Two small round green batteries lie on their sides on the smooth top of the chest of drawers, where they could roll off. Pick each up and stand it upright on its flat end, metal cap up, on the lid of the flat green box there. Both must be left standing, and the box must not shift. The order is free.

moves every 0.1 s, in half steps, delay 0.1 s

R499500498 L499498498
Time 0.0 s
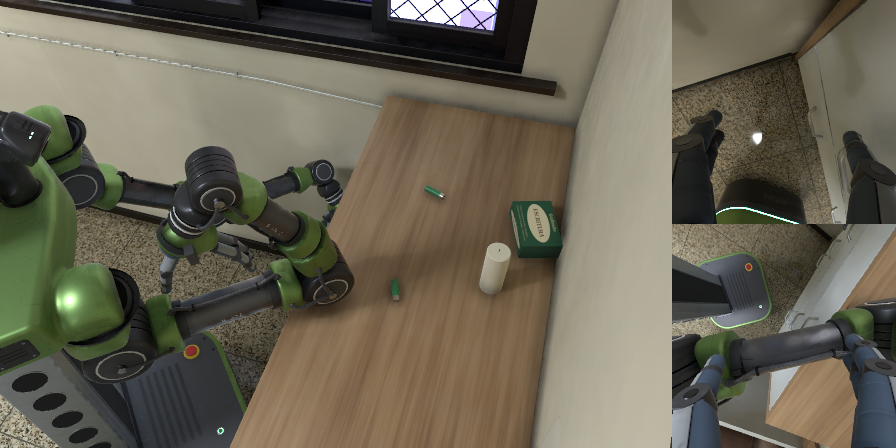C551 R438713394504599509595493530126t500425646i512574647m488574647e485734407 L491870541506600500576496435126t500575645i512426647m488426647e404793506

hold
hold
hold
R497498499
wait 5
R499498498 L499496498
R499490498e500496500 L499488498e504488502
R499480498e500484500 L499478498e504476502
R497468499e500472500 L498466501e504462502
R497456499e498460501 L498454501e504452502
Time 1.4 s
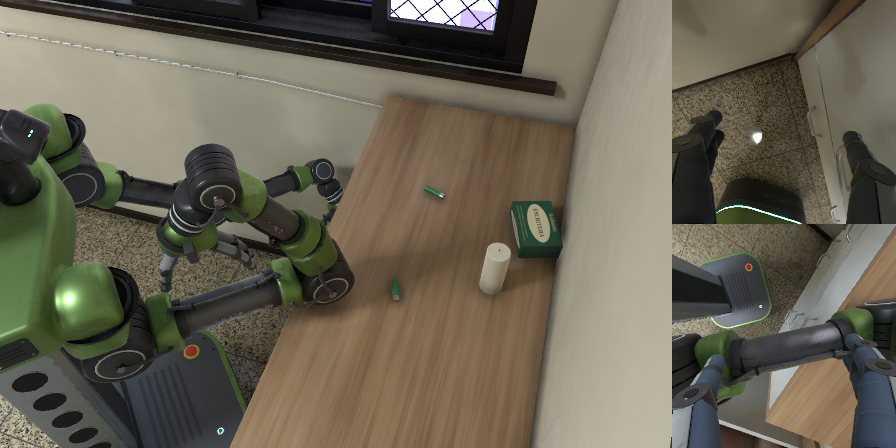C551 R439711394504599509595493530126t500425646i512574647m488574647e485733407 L491868541506600500576496435126t500575645i512426647m488426647e404793506

R497444499e500450500 L498442501e501448502
R497434499e500438500 L499432498e500446500
R497432499e500436500 L499432498e500444500
R499436498e500440500 L499436498e500442500
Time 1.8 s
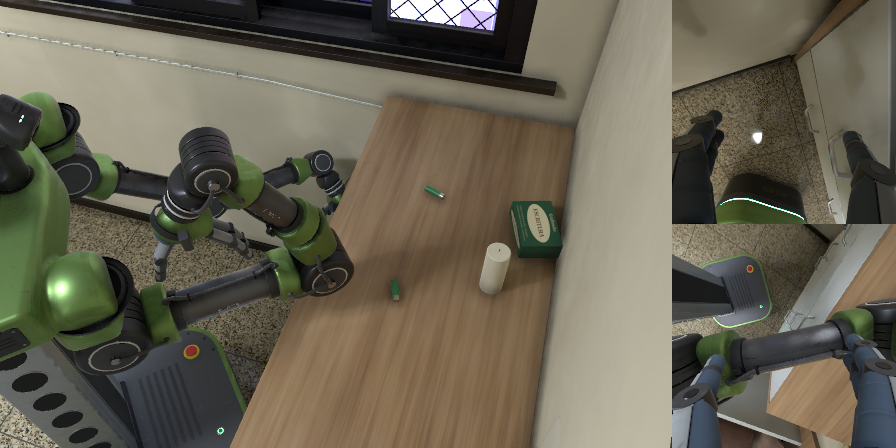C551 R438703394504599509595493530126t500425646i512574647m488574647e485725407 L491859541506600500576496435126t500575645i512426647m488426647e404786506

R499442498e500446500 L499440498e503442501
R499446498e500450500 L497444499e504442502
R499446498e500450500 L497444499e503442501
R497446499e500450500 L497444499e504440502
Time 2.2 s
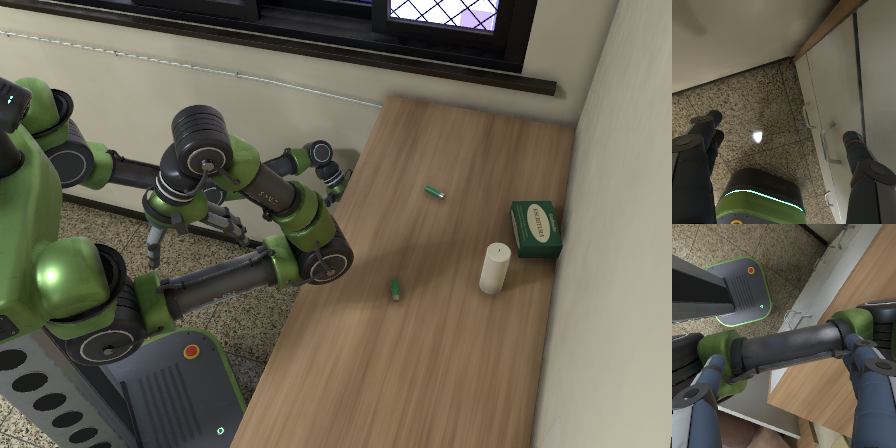C551 R439693394504599509595493530126t500425646i512574647m488574647e485715407 L491850541506600500576496435126t500575645i512426647m488426647e404777505

R497442499e500448500 L499442498e504440502
R497444499e500448500 L499442498e504440502
R497444499e500450500 L499444498e504440502
R499446498e500452500 L499444498e504440502
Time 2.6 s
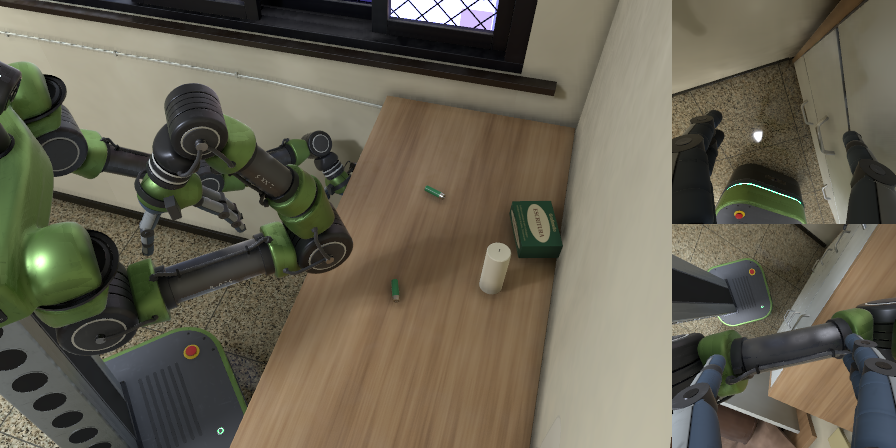C551 R439685394504599509595493530126t500425646i512574647m488574647e485707408 L491841541506600500576496435126t500575645i512426647m488426647e404769505

R499444498e500448500 L499442498e504440502
R499444498e500448500 L499442498e504440502
R497444499e500450500 L497444499e504440502
R497444499e500448500 L497444499e504440502
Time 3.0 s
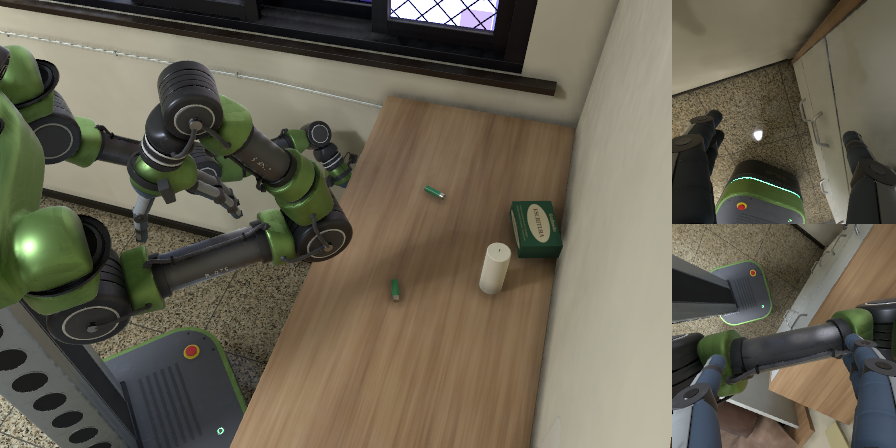C551 R439676394504599509595493530126t500425646i512574647m488574647e485698407 L491833541506600500576496435126t500575645i512426647m488426647e404760505

R497442499e500448500 L497442499e504440502
R497442499e500446500 L499440498e504440502
R496442498e500446500 L499440498e504440502
R496444498e500450500 L499442498e504440502
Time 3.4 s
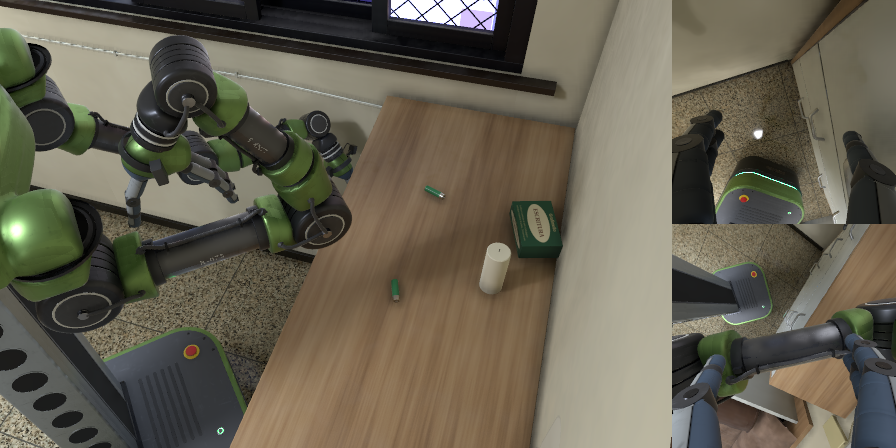C551 R439667394504599509595493530126t500425646i512574647m488574647e485689408 L491824541506600500576496435126t500575645i512426647m488426647e404751505

R499446498e500452500 L497444499e504440502
R499444498e500450500 L497442499e504440502
R499444498e500450500 L497442499e504438502
R497442499e500448500 L499442498e504438502
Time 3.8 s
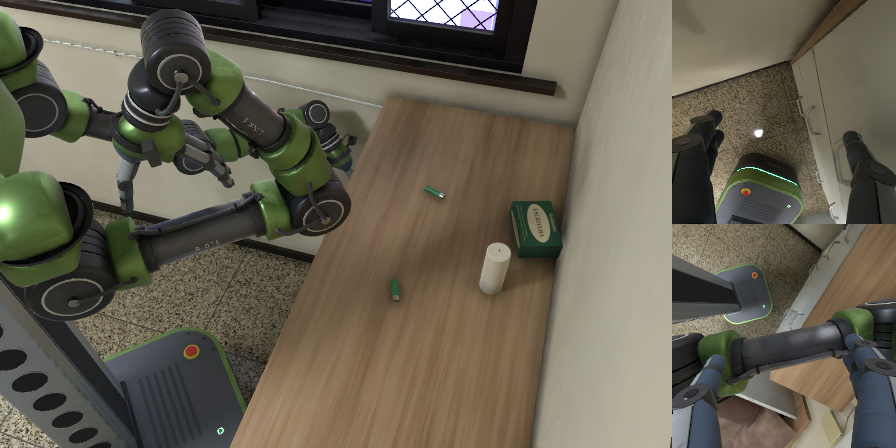C551 R439659394504599509595493530126t500425646i512574647m488574647e485681408 L491815541506600500576496435126t500575645i512426647m488426647e404743505

R497446499e500450500 L499444498e505438504
R497452499e498458501 L499450498e507436503
R499462498e499468498 L497460499e508440505
R499474498 L497472499e508456505
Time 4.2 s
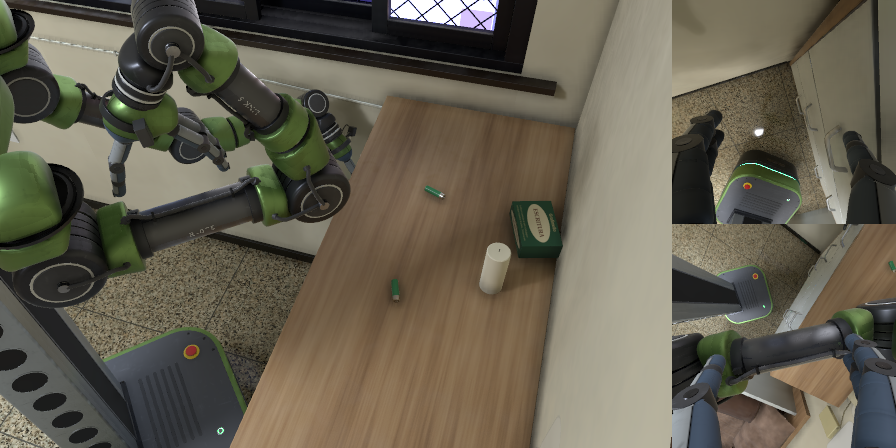C551 R439650394504599509595493530126t500425646i512574647m488574647e485672408 L491807541506600500576496435126t500575645i512426647m488426647e404734505

hold
hold
hold
hold
R496496498497496499500t500506500i500494500m500494500
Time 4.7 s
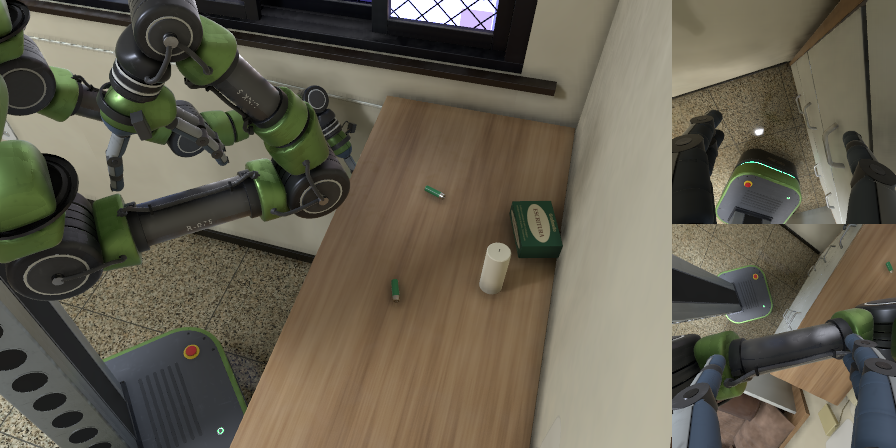C551 R439648394504599509595493530126t500425646i512574647m488574647e485669407 L491805541506600500576496435126t500575645i512426647m488426647e404729506

R496496498494492502500t500512500i500488500m500488500
R496496498485484503500t500511500i500489500m500489500
R494496499481478503500t500511499i500490499m500490499
R494496499476470504500t500511499i500489499m500489499
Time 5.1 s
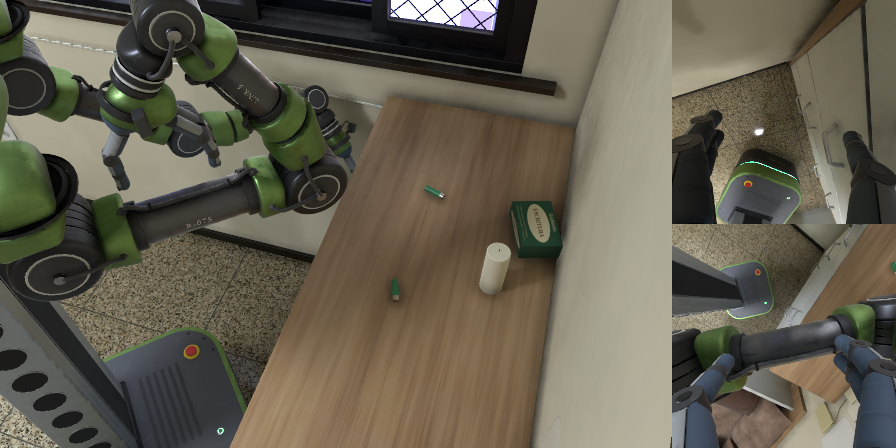C551 R438648393503600505593495535108t500437646i512562647m488562647e484669410 L491805541506600500576496435126t500575645i512426647m488426647e404729506

R496498501473464503500t500511500i500489500m500489500
R497500499471460502500t500512500i500488500m500488500
R499504498471458502500t500513496i500487496m500487496
R503508498471458500500t500512493i500488493m500488493 L499498498
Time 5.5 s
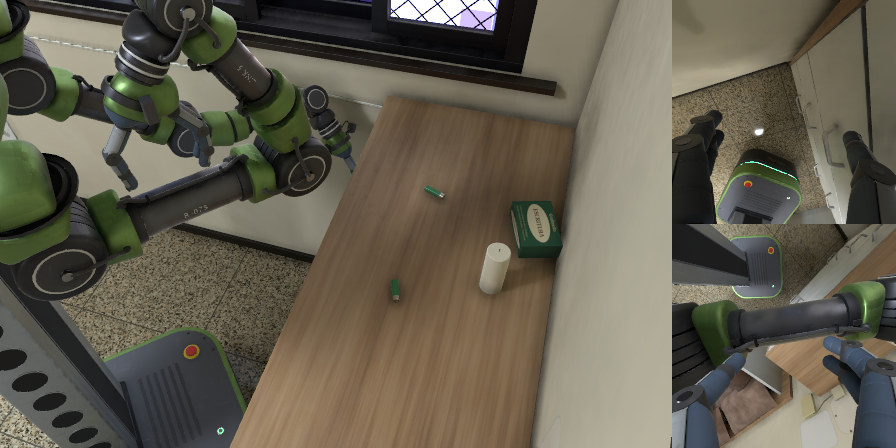C551 R438648393502600491585503553081t500450645i512548647m488548647e477672422 L491805541506600500576496435126t500575645i512426647m488426647e404729506

R506512498473456499500t500513486i500487486m500487486
R510518501472456497500t500512487i500488487m500488487
R513522501473456496500t500511491i500489491m500489491
R518526502475456495500t500511496i500490496m500490496
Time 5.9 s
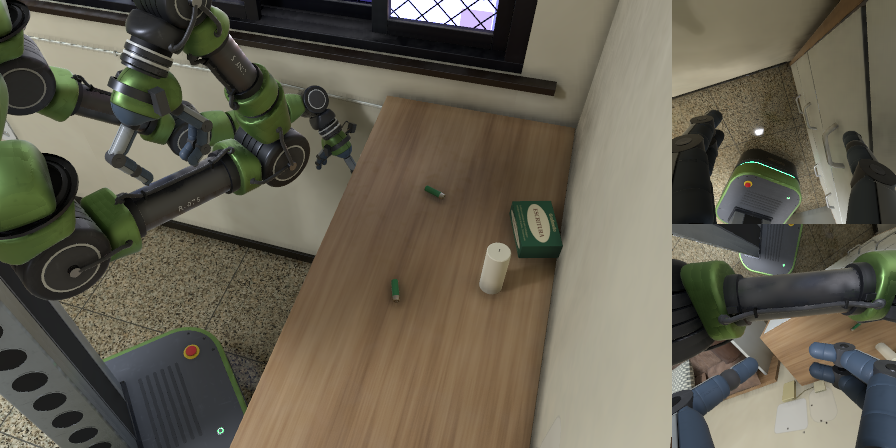C551 R439650393506597477570512570047t500467632i512531632m488531632e467679433 L491805541506600500576496435126t500575645i512426647m488426647e404729506

R523528502475456495500t500501498i500500499m500500499
R527532501477454494500t500509496i500494498m500494498
R533536503477454494500t500502500i500499500m500499500
R538540504477454494500t500509497i500493498m500493498
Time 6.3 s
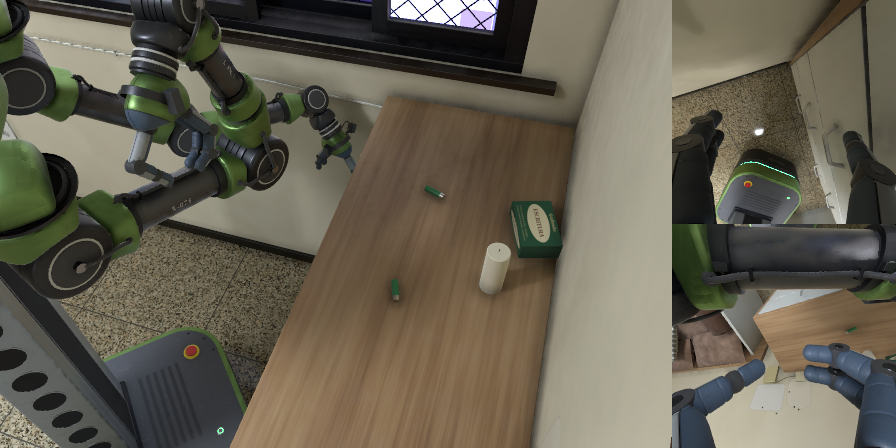C551 R443655393515593467552521583033t500475628i512525630m488525630e456688440 L491805541506600500576496435126t500575645i512426647m488426647e404729506

R542542506477454494500t500500502i500498501m500498501
R548546507478454493500t500504499i500496500m500496500
R550548508478454493500t500510496i500492498m500492498
R556552509480454494500t500502500i500499500m500499500
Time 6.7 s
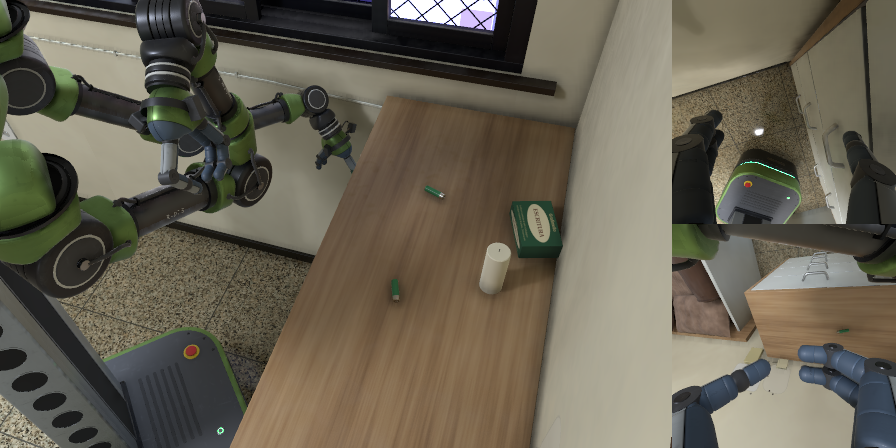C551 R451661394528588461531530590024t500479628i512521630m488521630e447701441 L491805541506600500576496435126t500575645i512426647m488426647e404729506

R561554510480454494500t500496502i500502501m500502501
R565560512481452496500t500493504
R568564513482452498500
R571568514483452499500
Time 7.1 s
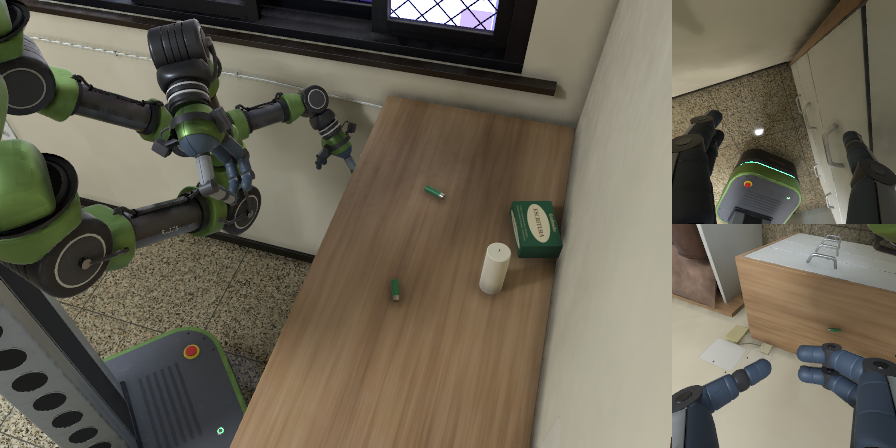C551 R461670396540582460509540591025t500479629i512521630m488521630e440715436 L491805541506600500576496435126t500575645i512426647m488426647e404728506

R575572513484452501500
R577578512486450504500
R580584513487450509500
R579592511489452512500
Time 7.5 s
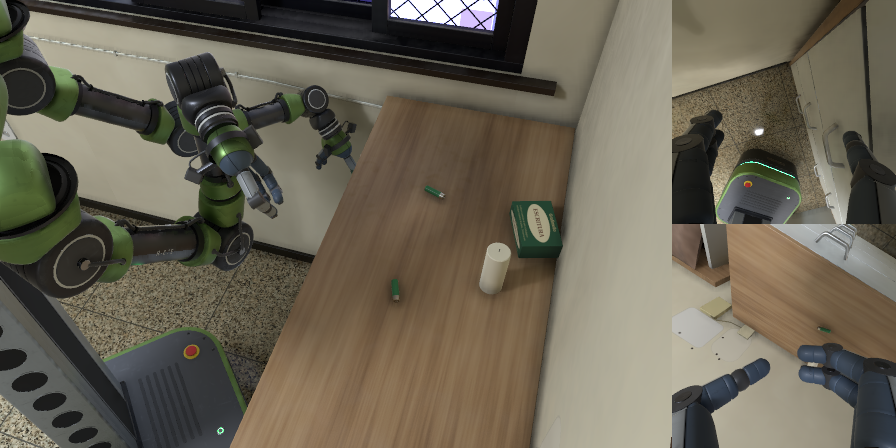C551 R473681399549580464485548586026t500478630i512521630m488521630e436728425 L491805541506600500576496435126t500575645i512426647m488426647e404728506

R580598510490452514500
R578602509495454518500
R578604509497454521500
R575606509499456524500
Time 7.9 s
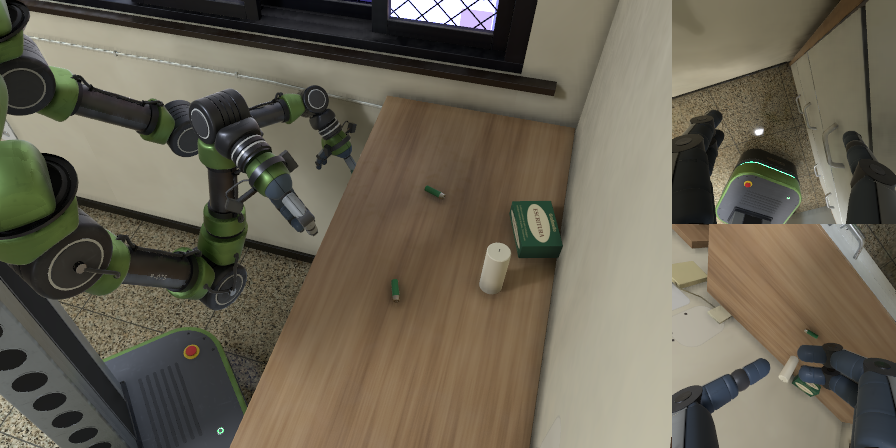C551 R486697401550582472460550577026t500478630i512521630m488521630e432740410 L491805541506600500576496435126t500575645i512426647m488426647e404728506

R574606507501456528500
R570604505502458529500
R567600504505460530500
R564594506506460532500
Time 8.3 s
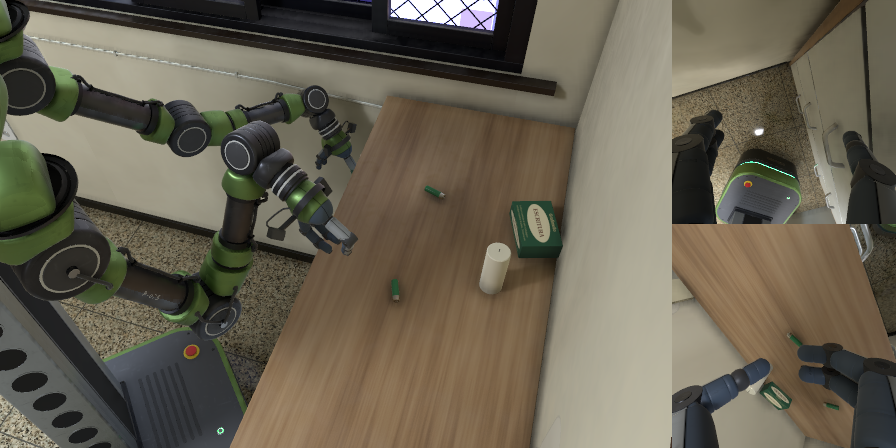C551 R497713403542589483436542565026t500478630i512521630m488521630e430745398 L491805541506600500576496435126t500575645i512426647m488426647e404728506

R564586506506460532500
R561580506507460533500
R560574504506462532500
R557568503505462533500
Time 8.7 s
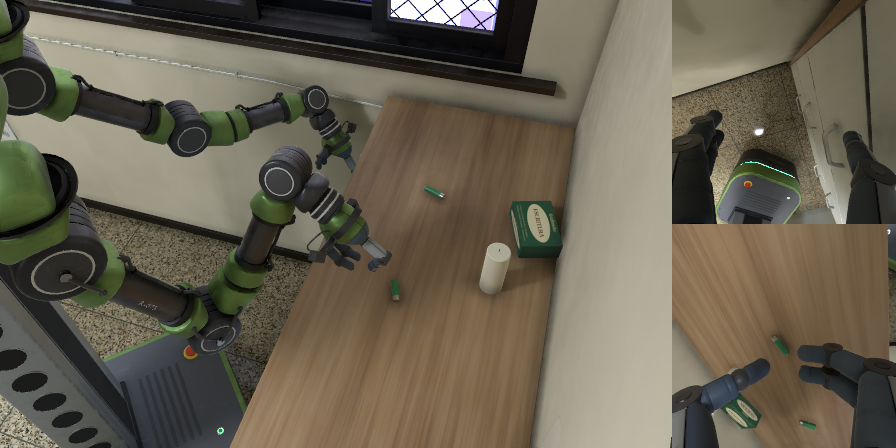C551 R507728405527596493418527550026t500478630i512521630m488521630e431747391 L491805541506600500576496435126t500575645i512426647m488426647e404728506

R553564504504460531500
R547556503503462527500
R540550503502466525500
R530542502501472521500
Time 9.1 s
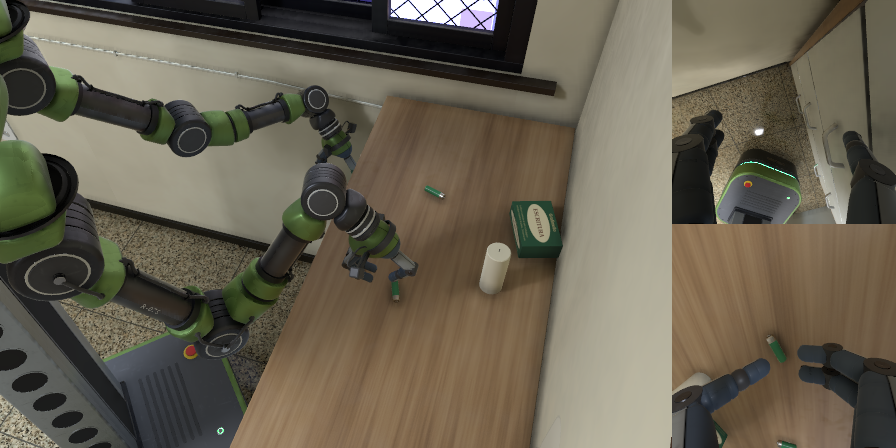C551 R515738406512599499406511532026t500478630i512521630m488521630e435746388 L491805541506600500576496435126t500575645i512426647m488426647e404728506

R523536502501476516500
R516530502500482512500
R509524499500488507500
R504516499
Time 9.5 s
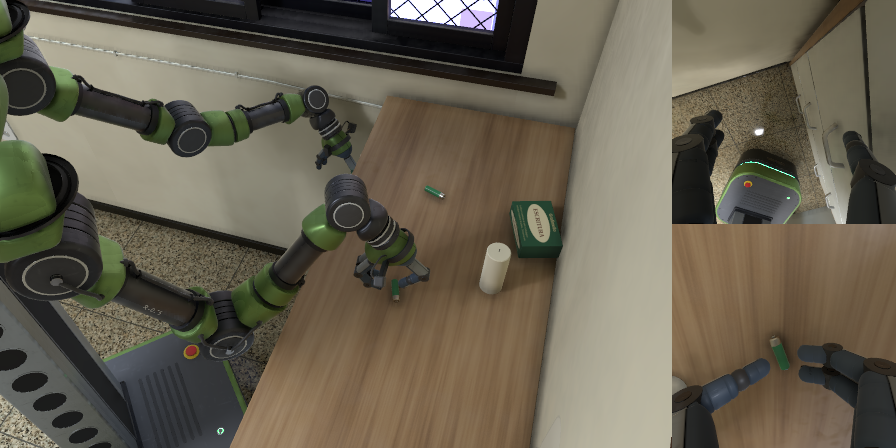C551 R518744406502600500402502520026t500478630i512521630m488521630e438745386 L491805541506600500576496435126t500575645i512426647m488426647e404729506

hold
hold
hold
hold
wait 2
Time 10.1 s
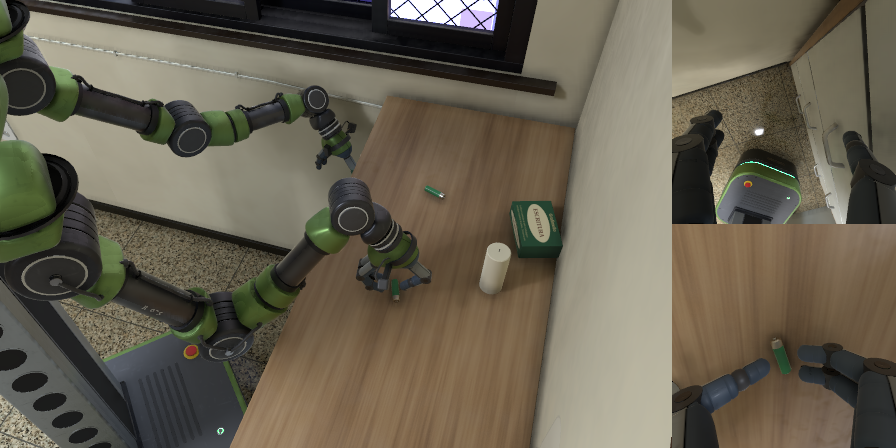C551 R519746406501600500402501518026t500478630i512521630m488521630e438745386 L491805541506600500576496435126t500575645i512426647m488426647e404729506

R497496499
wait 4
R499502498
R502506499
R503510501
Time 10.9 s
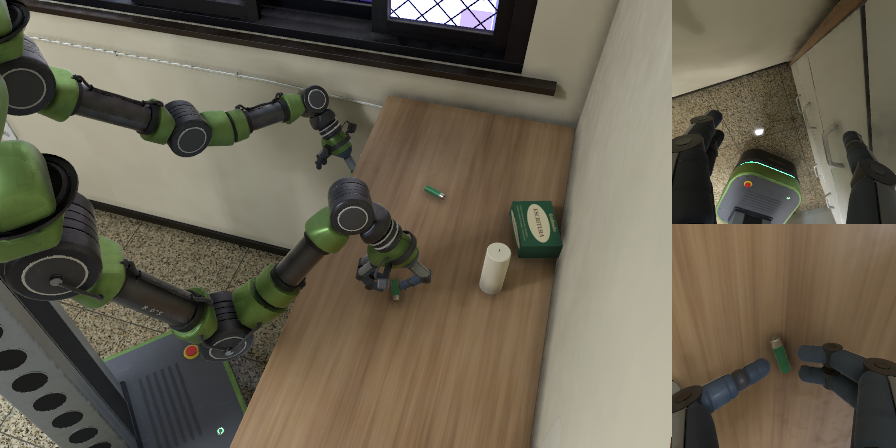C551 R519746406501600500402501518026t500478630i512521630m488521630e438745386 L491805541506600500576496435126t500575645i512426647m488426647e404729506

R503512501
R503514501
R504514502
R506514501
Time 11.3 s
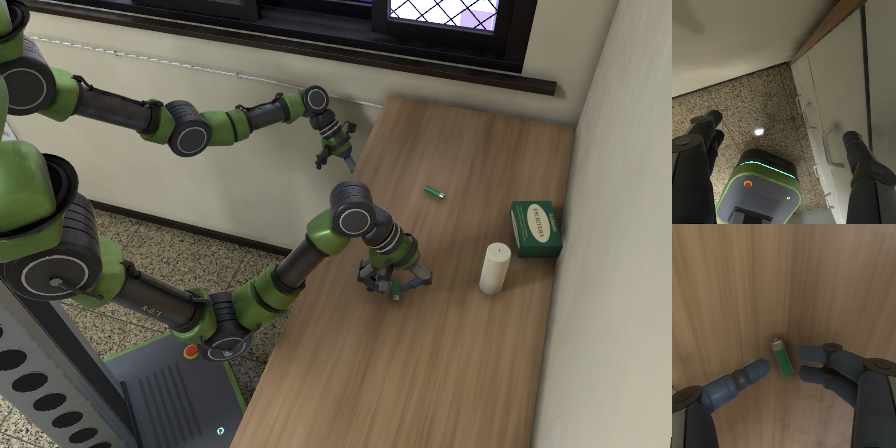C551 R519748406501600500402501518026t500478630i512521630m488521630e438745386 L491805541506600500576496435126t500575645i512426647m488426647e404729506

R503512501
R500514500
R499514498
R499514498
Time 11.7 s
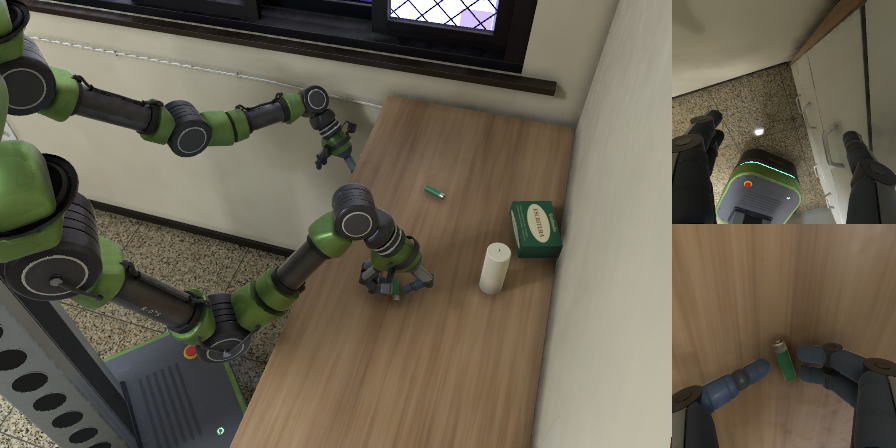C551 R520750407501600500402501518026t500478630i512521630m488521630e437745385 L491805541506600500576496435126t500575645i512426647m488426647e404729506

R499514498
R499514498
R497514499
R498514501
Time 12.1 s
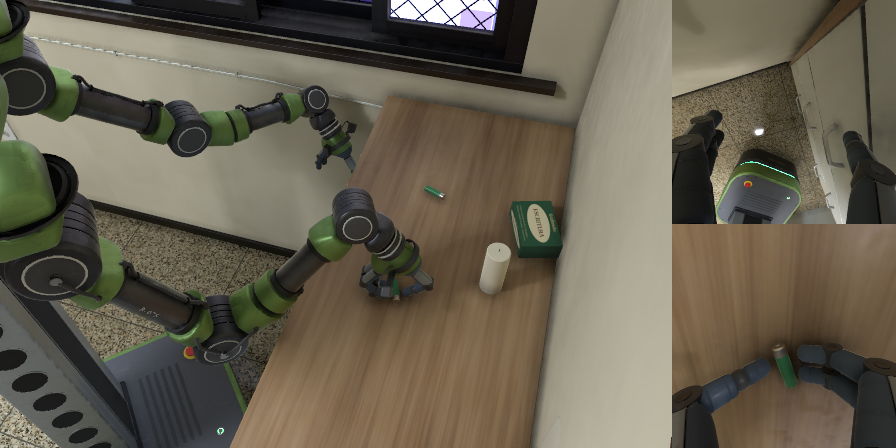C551 R520752406501600500402501518026t500478630i512521630m488521630e436746385 L491805541506600500576496435126t500575645i512426647m488426647e404729506

R498514501
R497498499
hold
Rt500499501
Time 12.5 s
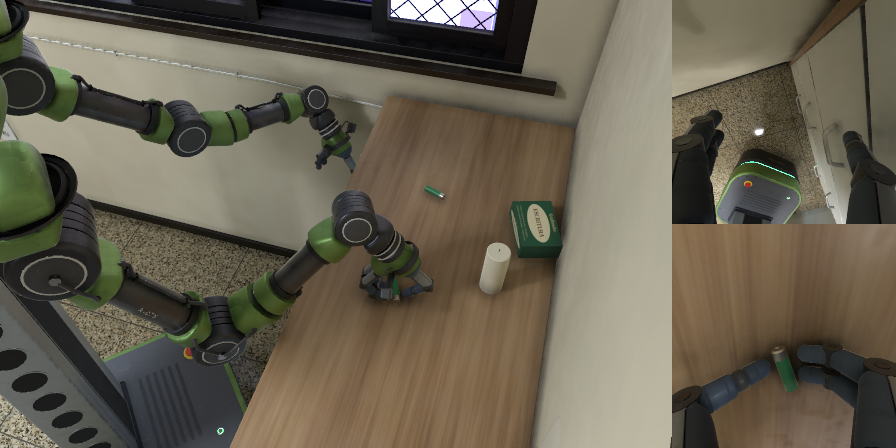C551 R520753406502600500402502518026t500478629i512521630m488521630e435746385 L491805541506600500576496435126t500575645i512426647m488426647e404728506

hold
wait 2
R500498500t500502500i500498500m500498500
Rt500505500i500495500m500495500
hold
